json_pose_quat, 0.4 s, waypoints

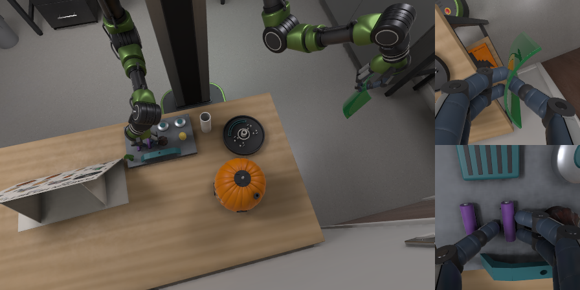R 427 -241 40, 0 5 -100, -5 100 5, 18, tips 0 -18 145, 12 17 147, -12 17 146. L 504 540 298, -2 -4 -100, 50 86 -5, 0, tips 0 7 145, 12 -7 146, -12 -7 146. Base. Camera 840 -44 959, -35 9 -93, 23 97 1
{"right": {"position": [0.427, -0.241, 0.040], "rotation": [0.002, -0.025, 0.999, 0.026], "gripper": 0.018, "thumb": [0.000, -0.018, 0.145], "index": [0.012, 0.017, 0.147], "middle": [-0.012, 0.017, 0.146]}, "left": {"position": [0.504, 0.540, 0.298], "rotation": [0.005, -0.260, -0.965, 0.025], "gripper": 0.000, "thumb": [0.000, 0.007, 0.145], "index": [0.012, -0.007, 0.146], "middle": [-0.012, -0.007, 0.146]}, "base": [0.000, 0.000, 0.000]}

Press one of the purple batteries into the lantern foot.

{"right": {"position": [0.427, -0.241, 0.038], "rotation": [0.004, -0.026, 1.000, 0.010], "gripper": 0.000, "thumb": [0.000, -0.011, 0.146], "index": [0.012, 0.011, 0.147], "middle": [-0.012, 0.010, 0.147]}, "left": {"thumb": [0.000, -0.001, 0.141], "index": [0.012, 0.001, 0.142], "middle": [-0.012, -0.001, 0.144]}}
